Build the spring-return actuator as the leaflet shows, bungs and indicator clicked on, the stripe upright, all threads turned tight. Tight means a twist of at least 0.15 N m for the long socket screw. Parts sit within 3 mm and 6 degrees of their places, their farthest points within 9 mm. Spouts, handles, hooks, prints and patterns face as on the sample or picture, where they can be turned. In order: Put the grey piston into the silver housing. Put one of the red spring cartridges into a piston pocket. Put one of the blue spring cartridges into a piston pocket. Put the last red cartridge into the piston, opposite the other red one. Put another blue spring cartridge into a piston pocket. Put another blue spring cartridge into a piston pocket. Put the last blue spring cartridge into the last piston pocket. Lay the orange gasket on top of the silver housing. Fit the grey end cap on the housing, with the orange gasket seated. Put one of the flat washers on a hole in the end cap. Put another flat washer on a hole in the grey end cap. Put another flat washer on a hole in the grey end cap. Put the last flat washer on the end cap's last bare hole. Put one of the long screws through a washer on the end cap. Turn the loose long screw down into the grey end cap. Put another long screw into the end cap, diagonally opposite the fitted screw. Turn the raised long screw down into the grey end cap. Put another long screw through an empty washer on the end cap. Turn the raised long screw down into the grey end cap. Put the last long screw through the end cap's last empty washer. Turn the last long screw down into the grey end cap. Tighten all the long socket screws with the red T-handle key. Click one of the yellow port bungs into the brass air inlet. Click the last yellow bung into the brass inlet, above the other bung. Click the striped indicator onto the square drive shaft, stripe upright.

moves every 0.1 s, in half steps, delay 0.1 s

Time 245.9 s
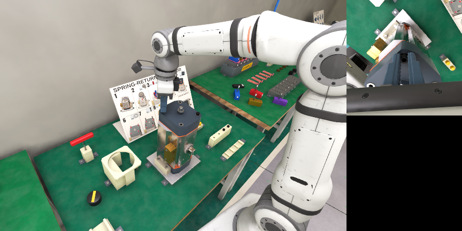C541 R498608383500600500505500600011e563528320

R500500500500616500500
R500500500500616500500
R500500500500616500500
R500500500500614500500
R500500500500614500500
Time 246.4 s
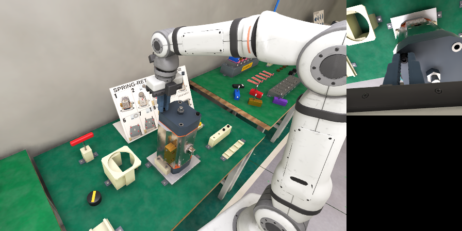C541 R498608383500600500587500549011e563528321

R500500500500616500500
R500500500500616500500
R500500500500616500500
R500500500500614500500
R500500500500614500500
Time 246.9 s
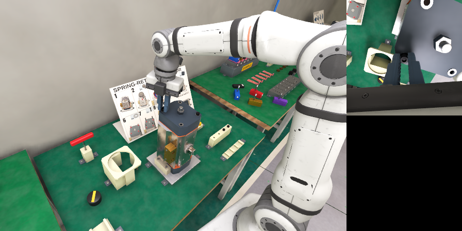C541 R498608383500600500588500452011e563528320

R500500500500614500500
R500500500500616500500
R500500500500612500500
R500500500500580500500
R500500500500536500500
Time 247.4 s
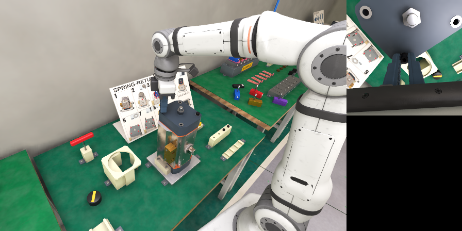C541 R498608383499600500509500400011e563528320

hold
hold
R500500500500500500510
R500500500500500500508
hold
hold
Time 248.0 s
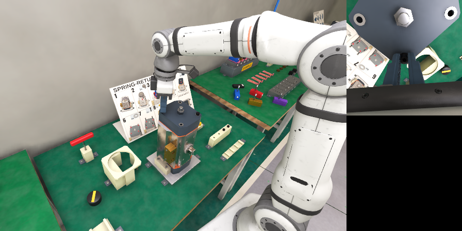C541 R498608383499600500501500400015e563528320

hold
hold
R500500500500484500500
R500500500500442500500
R500498500500404500500
R502498500500388500500
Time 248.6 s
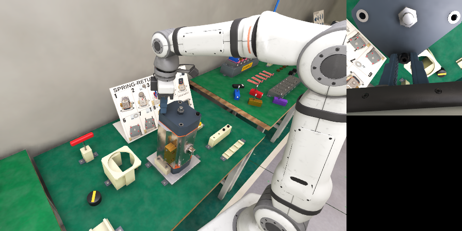C541 R498608383499600500518500402019e563528320

R502500500500386500500
R500500500500384500500
R500500500500384500500
R500500500500384500500
R500500500500386500500
